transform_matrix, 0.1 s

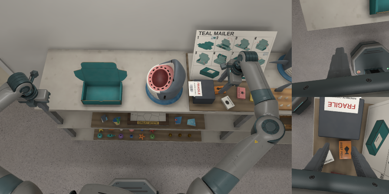R 685 -514 109, -1 17 -99, 100 -7 -2, 61. L 528 385 161, 0 -1 -100, 1 -100 1, 0. Base. Camera 96 -105 1230, 42 0 -91, 0 -100 0
right matrix: 0.070 0.998 -0.010 0.685 0.984 -0.067 0.168 -0.514 0.167 -0.021 -0.986 0.109; gripper: 0.061
left matrix: 1.000 0.015 0.000 0.528 0.015 -1.000 -0.008 0.385 0.000 0.008 -1.000 0.161; gripper: 0.000
base: 0.000 0.000 0.000

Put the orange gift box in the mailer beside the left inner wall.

right matrix: -0.119 0.993 -0.020 0.705 0.977 0.121 0.174 -0.532 0.175 0.001 -0.985 0.068
left matrix: 1.000 0.015 0.001 0.528 0.015 -1.000 -0.005 0.392 0.001 0.005 -1.000 0.161
